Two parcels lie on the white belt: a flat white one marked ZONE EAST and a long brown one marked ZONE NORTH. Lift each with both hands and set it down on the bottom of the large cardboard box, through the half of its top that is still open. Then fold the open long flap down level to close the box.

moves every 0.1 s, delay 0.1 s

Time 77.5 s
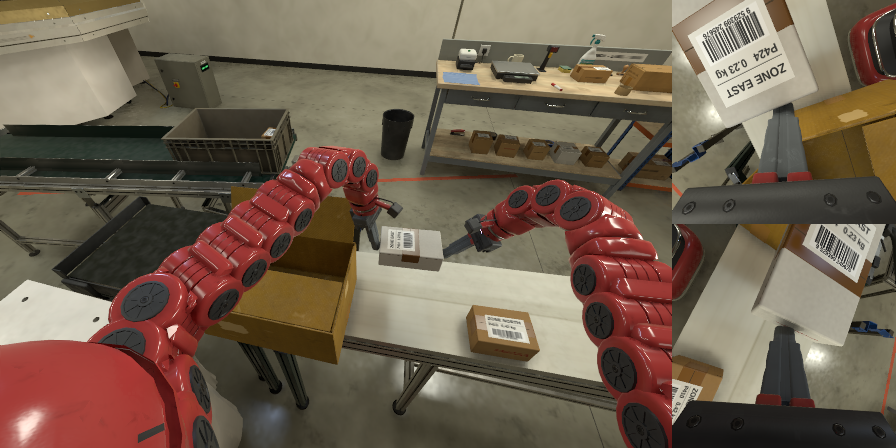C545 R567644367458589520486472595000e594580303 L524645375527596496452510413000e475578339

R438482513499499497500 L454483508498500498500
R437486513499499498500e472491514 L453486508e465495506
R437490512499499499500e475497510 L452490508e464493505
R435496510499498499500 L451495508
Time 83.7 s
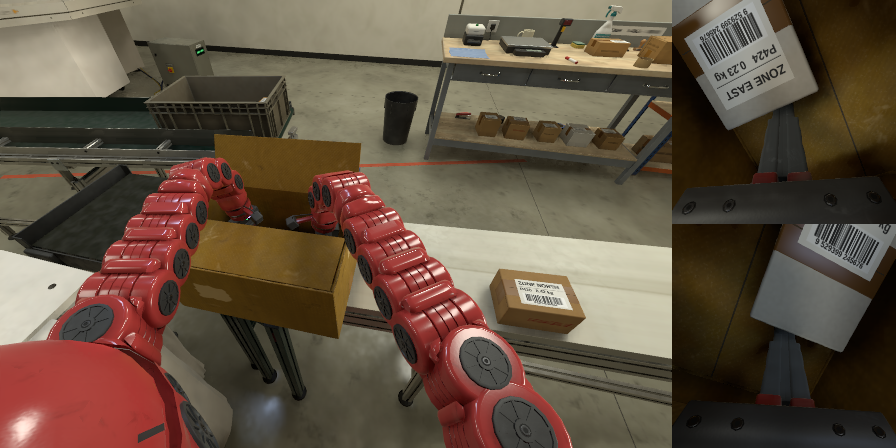C545 R485662378488599505491494599000e513583329 L442664388524597494446509417000e425584343

R502499497 L501501498
R505498496 L498500499
R508496496e512502500 L495499500
R507496496 L496498499
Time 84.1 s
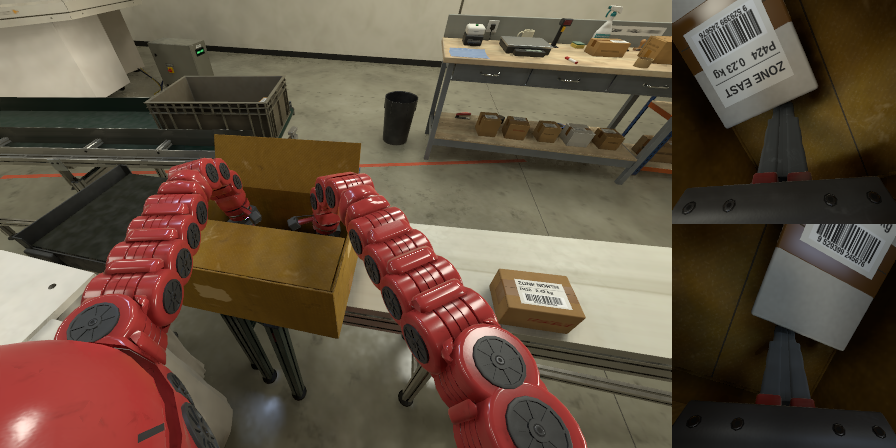C545 R486662377486599506490493599000e516583329 L441665388526596494445509417000e424585344

L497497498500500500500
hold
hold
hold
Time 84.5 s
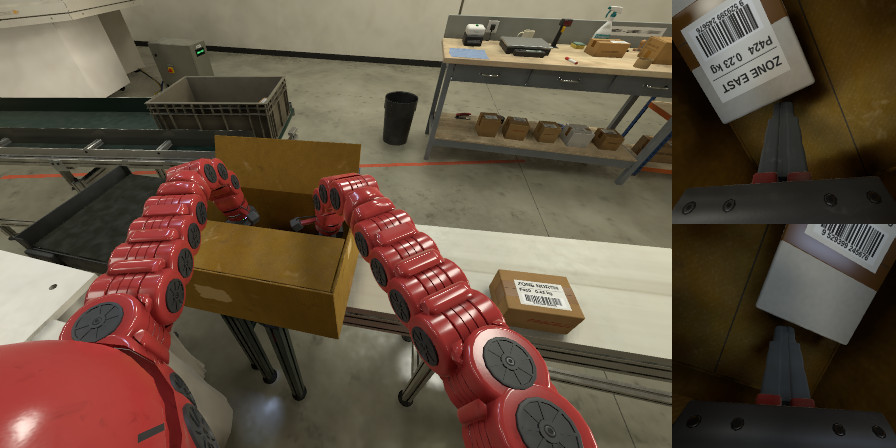C545 R487662377486599505490493599000e518584329 L440665388526596494445509417000e424586344

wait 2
R502498498 L502498499
R503499498 L503498499
hold
R502499498
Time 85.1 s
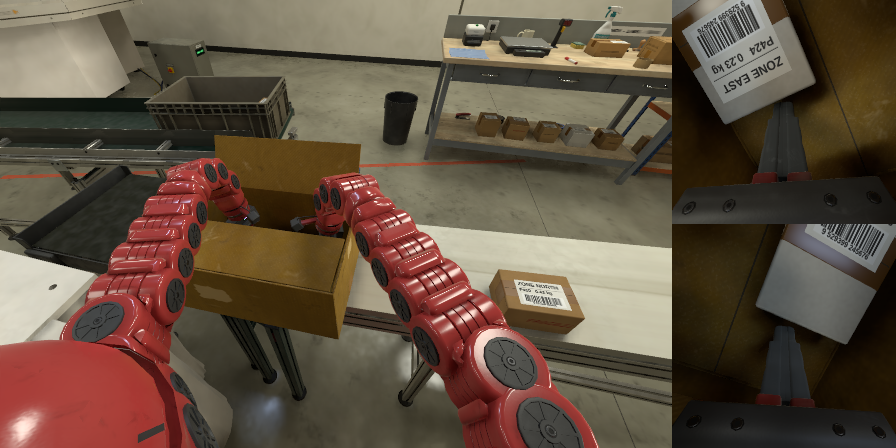C545 R487662377486599505490493599000e518584329 L441665389526596494445509417000e424586344

L501499498
hold
hold
R501498498 L501498498
R501495498 L501495498
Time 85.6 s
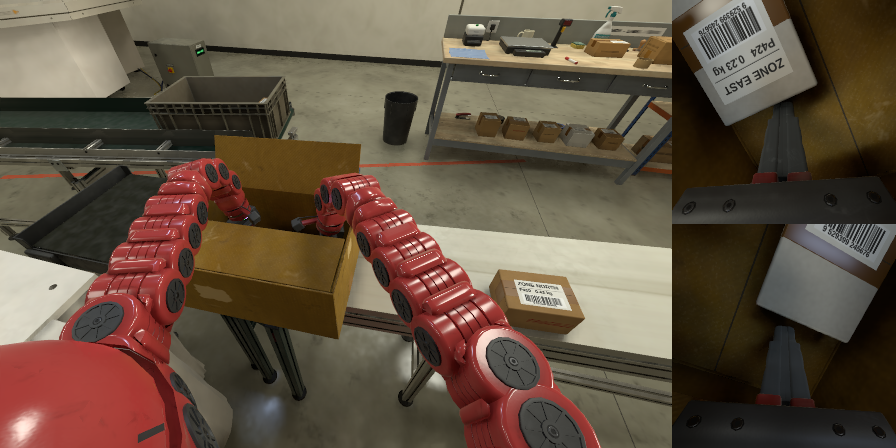C545 R488662377486599505490493599000e519584328 L441665389526596494445509417000e424586344

R501489498e499492501 L501489498e501494501
R500482498e498485501 L501482499e502487502
R500475499e499476502 L500475499e501479503
R500471498e498473501 L500470499e501474503
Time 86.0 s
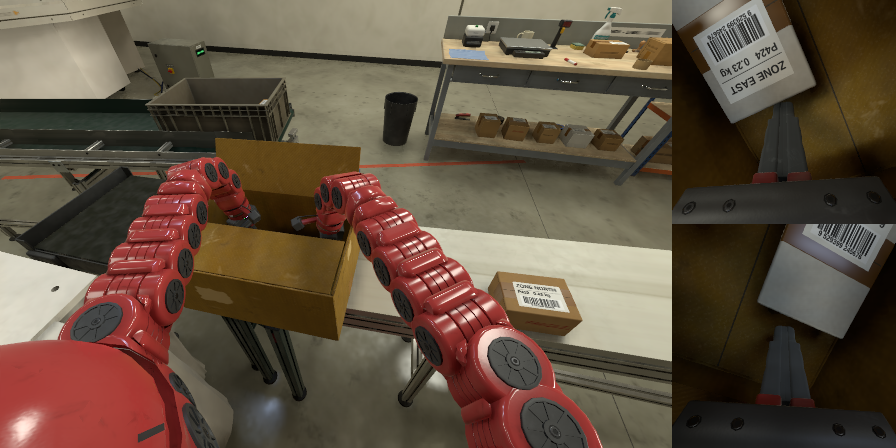C545 R487661376486599505490493599000e519584328 L441665388526596493445509417000e424587344

R501465498e499470501 L501465498e501470501
R501466498e499471501 L501465498e501470502
R502467498e499472501 L501467498e501471502
R501470498e499474501 L500470499e501473503
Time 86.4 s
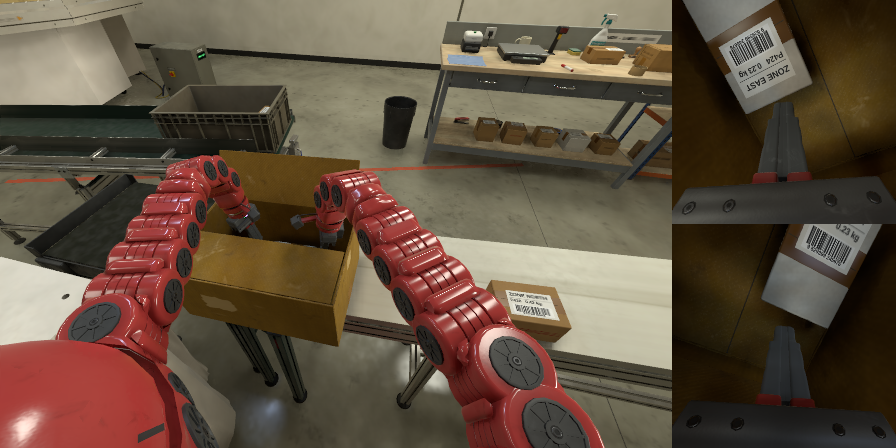C545 R487660377486599505490493599000e519584328 L441663388526596493445509417000e424586344

R501471499e499474501 L501472499e502475503
R501471499e499474501 L501471499e501475503
R501471498e498473501 L501471498e502474502
R501470498e499473501 L501470498e501473502
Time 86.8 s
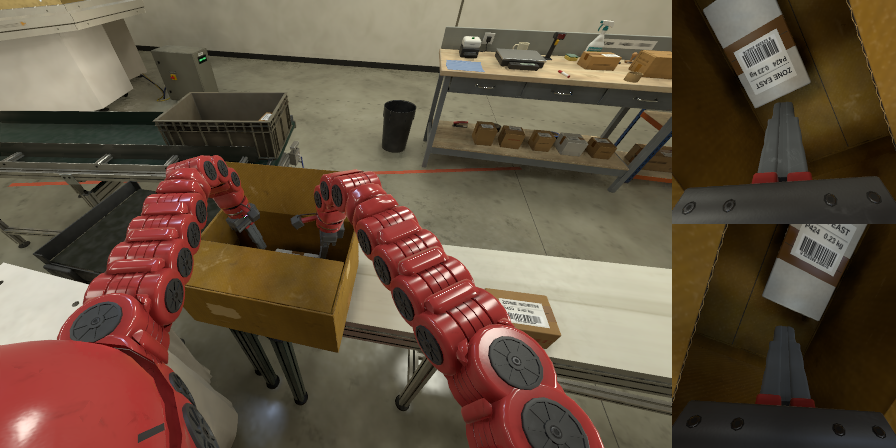C545 R487660377486599505490493599000e519584328 L441663388526596493445509417000e424586344

R501471498e499474501 L501470498e501473502
R501471498e499475501 L501471498e501474502
R501472498e498475501 L501472498e502474502
R501471498e498473501 L500471498e502474502
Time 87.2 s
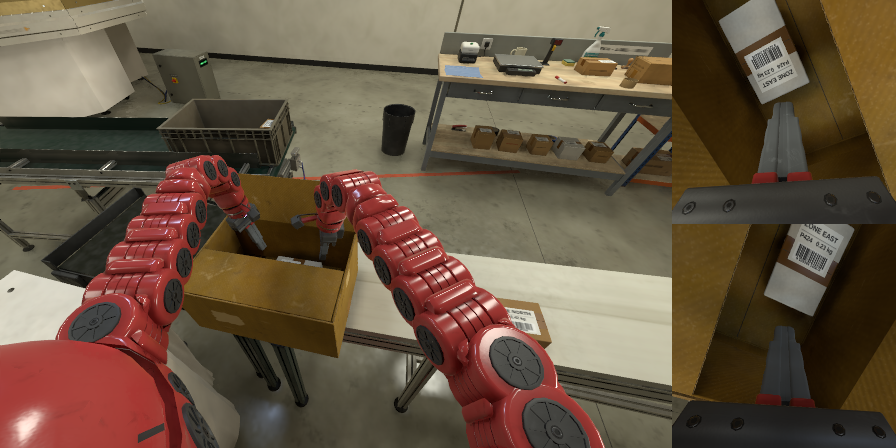C545 R487660377486599505490493599000e519582328 L441663388526596494445509417000e424585344

R501472498e498474501 L500472498e502475503
R500476498e498477501 L501476498e502477503
R501483498e498484501 L501483498e502483503
R501490498e499491501 L501490498e502491503
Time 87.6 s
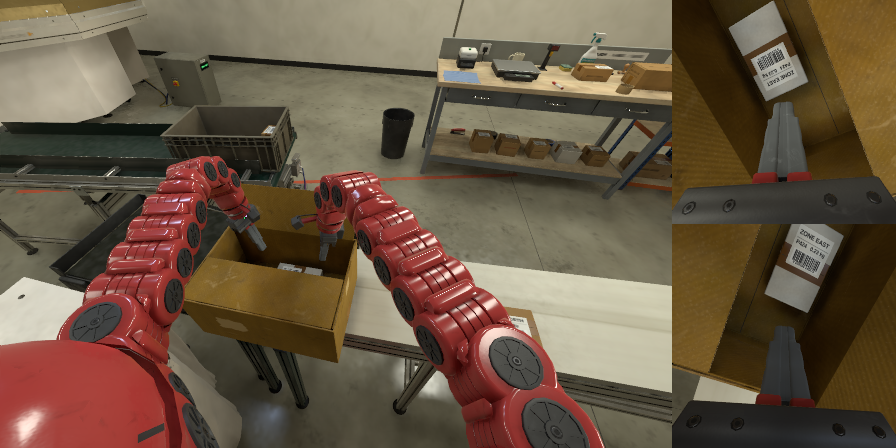C545 R487661377486599505490493599000e519584328 L441664388526596494445509417000e424586344

L501495498e501499502
hold
hold
hold
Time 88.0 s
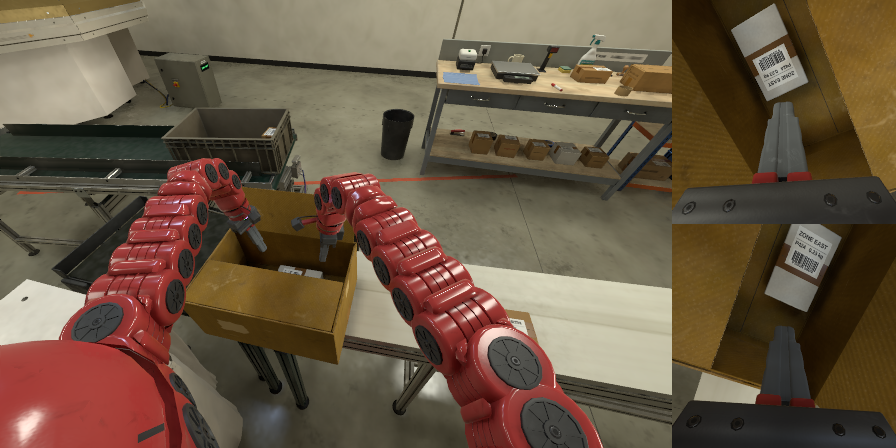C545 R487662377486599505490493599000e519583328 L441665388526596493445509417000e424586344

hold
R522491503502500502500 L518503496500495500536
R542484509503501504500 L535510493499490499500
R561480513504501506500 L549516490498486499500
R564480512503500507500 L552518490498484498500
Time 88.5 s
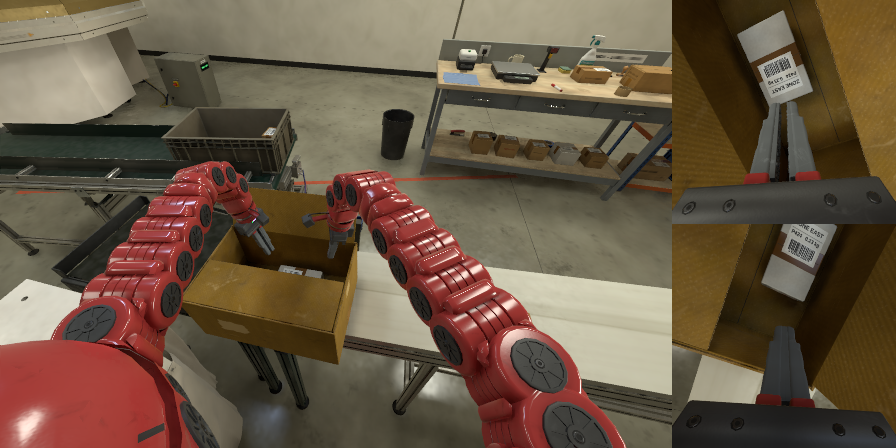C545 R496659379484598508491491599000e526582328 L449668387527596494451509413014e427586343

R564482510503499508500 L550520490499484498500
R563484509503499507500e554519498 L547522490499484498500
R564489506502498507500e552519499 L545523490499486499500
R565493503502498506500e552506498 L545525489499489499500
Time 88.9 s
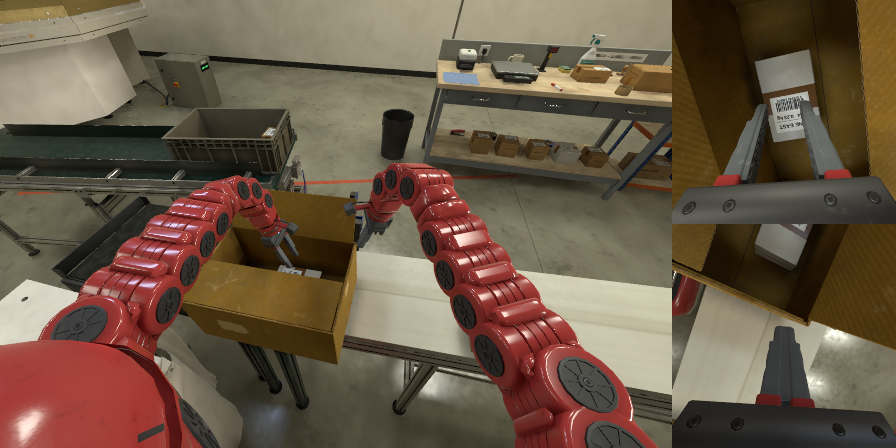C545 R518652383475596512491486599000e546584327 L465676384530596497469507405036e435588341

R566497500501497506500e552497499 L546526489500493499500
R567499497501497505500e551497498 L544529489
R566502492501496505500e549499495 L541532487
R565505490502496504500e549496493 L536534490
